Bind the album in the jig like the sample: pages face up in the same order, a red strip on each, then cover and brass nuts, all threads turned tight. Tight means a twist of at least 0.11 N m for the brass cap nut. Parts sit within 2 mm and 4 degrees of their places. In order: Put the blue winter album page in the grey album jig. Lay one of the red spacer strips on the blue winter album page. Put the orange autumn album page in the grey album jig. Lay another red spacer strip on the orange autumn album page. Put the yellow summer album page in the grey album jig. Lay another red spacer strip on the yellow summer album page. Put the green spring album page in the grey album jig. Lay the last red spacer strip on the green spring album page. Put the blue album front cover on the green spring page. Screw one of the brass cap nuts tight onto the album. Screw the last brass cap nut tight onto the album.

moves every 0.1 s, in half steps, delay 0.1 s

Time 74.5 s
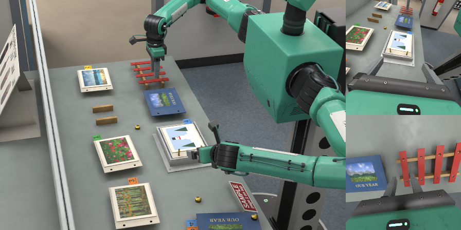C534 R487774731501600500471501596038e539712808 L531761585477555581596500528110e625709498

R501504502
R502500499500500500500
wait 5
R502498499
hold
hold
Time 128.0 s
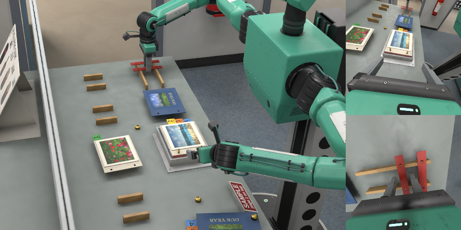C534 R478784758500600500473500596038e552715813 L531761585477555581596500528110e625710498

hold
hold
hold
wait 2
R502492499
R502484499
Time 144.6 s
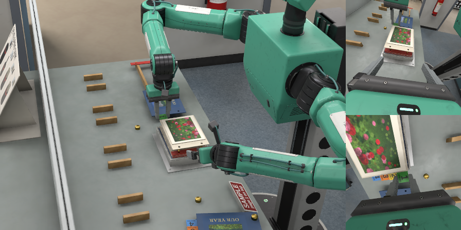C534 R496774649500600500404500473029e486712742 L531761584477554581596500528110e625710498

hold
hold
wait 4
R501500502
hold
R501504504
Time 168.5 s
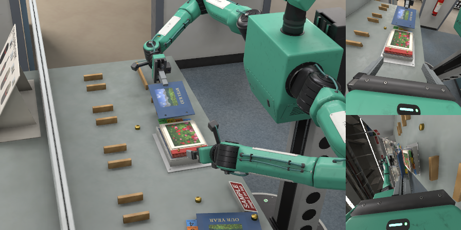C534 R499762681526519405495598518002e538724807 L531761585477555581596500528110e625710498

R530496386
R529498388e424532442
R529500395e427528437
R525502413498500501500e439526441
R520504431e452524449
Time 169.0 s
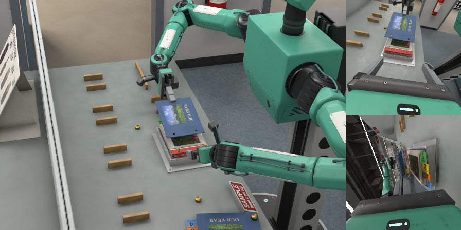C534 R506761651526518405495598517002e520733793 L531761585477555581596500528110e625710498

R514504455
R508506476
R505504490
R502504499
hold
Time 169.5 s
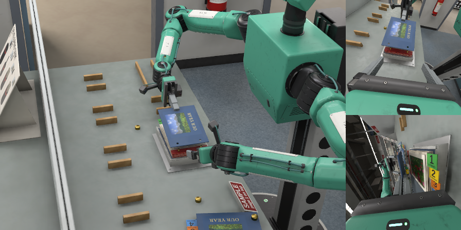C534 R509763642526517405495599516002e513737785 L531761585477554581596500528110e625710498

hold
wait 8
R503500501
R504504501
R506510500500498500500
R507512502
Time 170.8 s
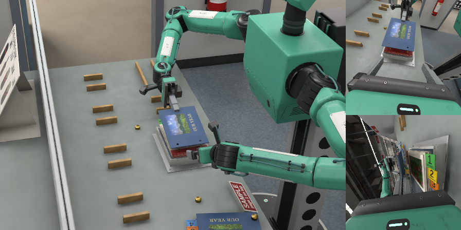C534 R509764642526517405495599516002e513738785 L531761585477554581596500528110e625710498

R507512502
R504508501
hold
hold
hold
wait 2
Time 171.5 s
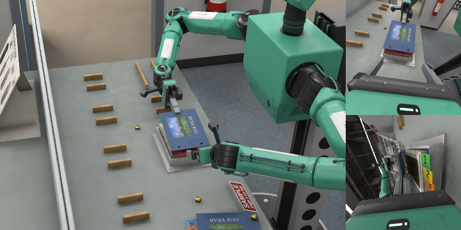C534 R510767642527517405495598517002e513739784 L531761585477554581596500528110e625710498

hold
R503500501
R503502501
R503504501
R501506502
R501508502
R503508501
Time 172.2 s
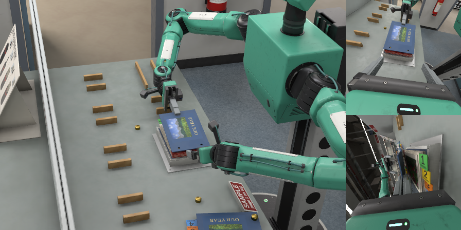C534 R510768642527517405495598517002e513740784 L531761585477554581596500528110e625710498

R503508501
R503506501
R503504501
hold
hold
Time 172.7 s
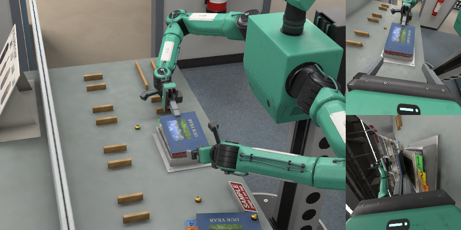C534 R510770643527517405495599516002e514741784 L531761585477554581596500528110e625710498

hold
L499504492489502498460
R501498502500500500515 L497510480477502495460
L494520466459504493460
R501498502500500500520 L494528451443508488460
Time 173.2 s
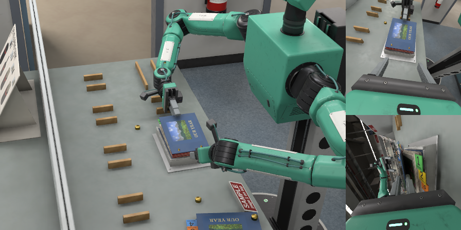C534 R510770643527517405495598517017e513741784 L531763582479564574596501526072e624709498

L489534432426510483472
R501498504 L485538421415510481500
R500498506 L486540422420510483500
R500498511 L488540434431508486500
R499498515 L494540453450506490500e431490514
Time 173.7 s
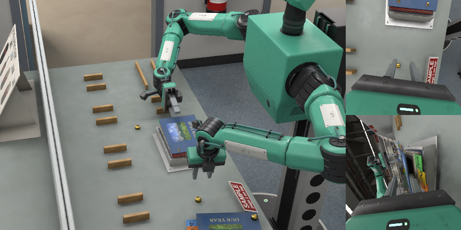C534 R509770643527517405495598517034e514741784 L527773563496598520599501517036e607698500

R499498515500500500504 L498536471468504494500
R499498515 L501532485484502497500
R497498516500498500508 L502524495
R496500518 L503514501
R496498518498500501500 L503506501
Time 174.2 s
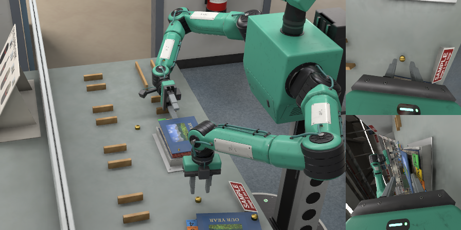C534 R508770648528517406495598517044e517740788 L526782558500600500599500514036e596698502

R498498518
R498498518 L503500501
R496492525
R492482532
R491464535
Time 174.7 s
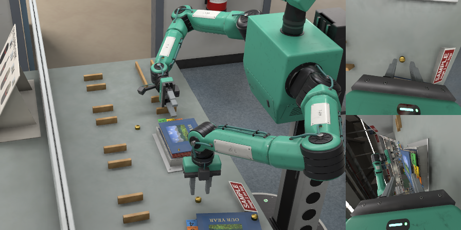C534 R507769653528517405495599516044e520739791 L526782558500600500599500514036e596698502

R493448534
R493440534
R493440534
R495452527
R498466518
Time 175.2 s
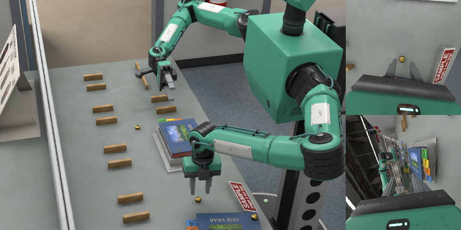C534 R504755663527517405495599516044e527730799 L526782558500600500599500514036e596698502

R499482509
hold
hold
hold
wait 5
L500506500
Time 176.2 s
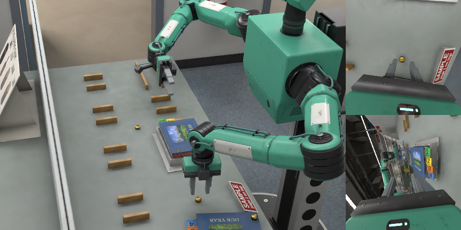C534 R504753664528517405495599516044e527729800 L526782558500600500599500514036e596698502

L497512499
L497520499
L497524499
L500524500
L503520501
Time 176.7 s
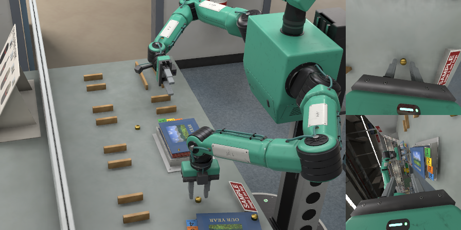C534 R504753664528517405495599516044e527729800 L525787558500600500599500514036e594700502

L503514501e499520496
L502508499e497522499
L502504499e499512498
hold
hold
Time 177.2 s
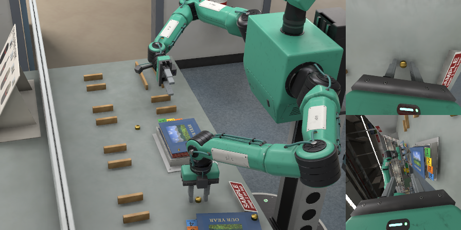C534 R504753664528517405495599516044e527728800 L525790558500600500599500514036e594703502

hold
L502498499500500500464
hold
hold
hold
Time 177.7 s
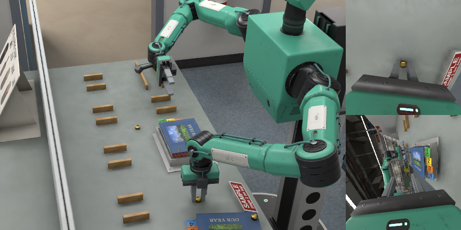C534 R504753664528517405495599516044e527729800 L525790558500600500599500514019e594703502

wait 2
L501490502
L501480502500502500500
L503464501500506500500
L504452501500508500500
L504440505500510500500
L502436512500514500500
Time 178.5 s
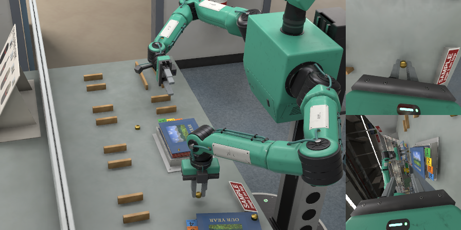C534 R504753664528517405495599516044e527729800 L525782558500600500600500510019e596700501

L504442528498516501500
L505452549500514500500e472470512
L508464571500516500500e452466521
L508474588500516500500
L510484600500518500500
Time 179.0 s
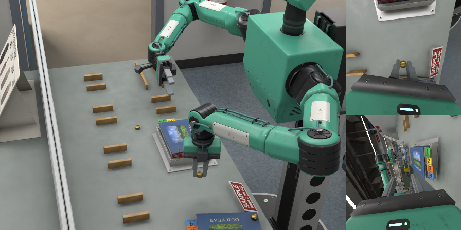C534 R504753664528517405495599516044e527729800 L526769570500600499600500496019e588693505

L509488605500518500500
L510490607500516500500
L510490602502516499500e413474554
L510492588502514499500
L508496571502512499500
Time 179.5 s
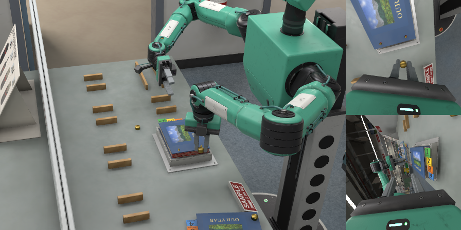C534 R504753664528517405495599516044e527729800 L528766598500600499598500480019e566687517

L506500549500508500500
L504502528501504502500
L502502512
L503502503
hold
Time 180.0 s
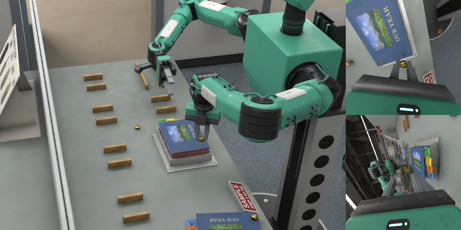C534 R504753664528517405495599516044e527729800 L529767607500600499597500476019e559686522

hold
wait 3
L503500497
hold
hold
L502498499500502500500
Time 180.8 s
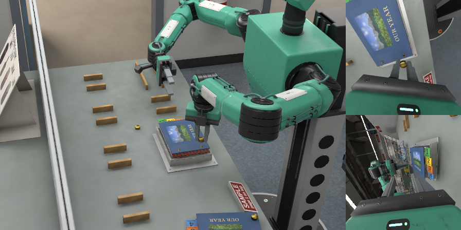C534 R504753664528517405495599516044e527729800 L529767607500600500597500476019e559686522

hold
L502498499500500500500
hold
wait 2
L503506503
L505516507
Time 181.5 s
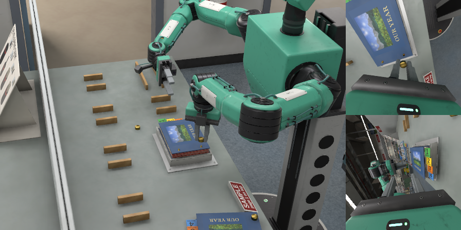C534 R504753664528517405495599516044e527729800 L529768607500600500597500475019e559687522

L504524511
L505528513
L503524509
L503520503
L504512499
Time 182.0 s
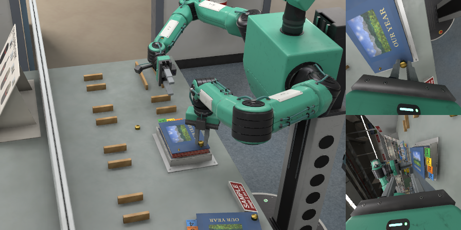C534 R504753664528517405495599516044e527729800 L530774610500600499597500475019e555690525

L504508499
hold
hold
hold
L502502499500548500500e499498503
L502502499500596500500
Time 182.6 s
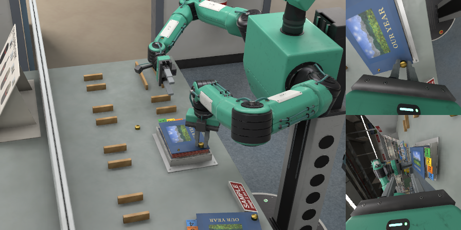C534 R504753664528517405495599516044e527729800 L530775610500600499596500472019e555690525

L502502499500616500500
L502502499499618498500e497506499
L500502500499618498500
R502498499 L500502500499618498500e497504499
L501502502500618500500
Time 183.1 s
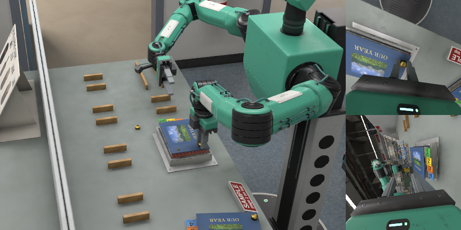C534 R504753664528517405495599516044e527729800 L530775610500600499534499406019e555691524

L501502502500620500500e498502501
L501502502500620500500
L501502502500618500500
L501502502502618499500e499508498
L501502502502618499500
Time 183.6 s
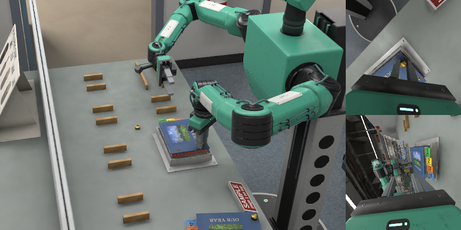C534 R504753664528517405495599516044e527729800 L530775610500600499434499425019e555692524

L501502502500620500500
L503502501500620500500e498506501
L503502503500618500500
L503502503500618500500
L503502501499620498500e498504501
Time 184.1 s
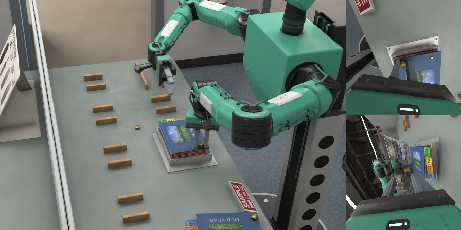C534 R504753664528517405495599516044e527729800 L530775610499600499403500522019e555693524

L503502501501620497500
L503502501499618498500e498502501
L504502501500618500500
L504502501500620500500
L504502501499620498500e497506499
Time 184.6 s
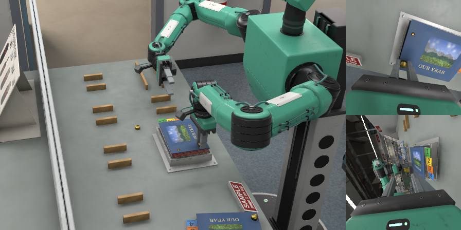C534 R504753664528517405495599516044e527729800 L530775610499600499473500596019e555694524

L504502501499618498500
L504500499499618498500e499504498
L504500499501618497500
L504502499500610500500e500502500
L504500499500570500500
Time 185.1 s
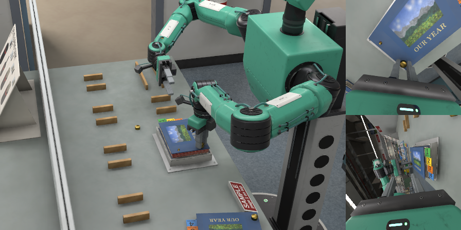C534 R504753664528517405495599516044e527729800 L530775610500600500579500561019e554695523

L504500499500528500500
hold
hold
L503500497500498500510
L503500497500498500509
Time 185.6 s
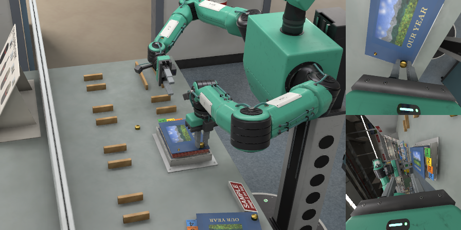C534 R504753664528517405495599516044e527729800 L530775610499600500590501543021e555695523

L502500499
hold
L502498499500492500500
L502498499500454500500
L502498499500410500500e500498500
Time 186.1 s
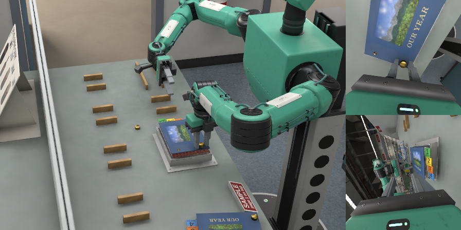C534 R504753664528517405495599516044e527729800 L530776610500600499587500549028e554695523

L502498499500388500500
L502498499501384502500e501494502
L502498499501382502500
L502498499500382500500
L504500499500382500500e498502501
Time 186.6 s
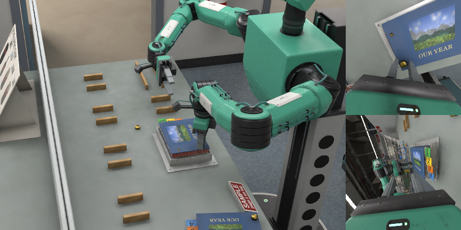C534 R504753664528517405495599516044e527729800 L530775610500600500504500600028e555694524

L502500499500382500500
L502498499501384502500e499494504
L502498499501384502500
L504498499500382500500
L504498499500382500500e499496503
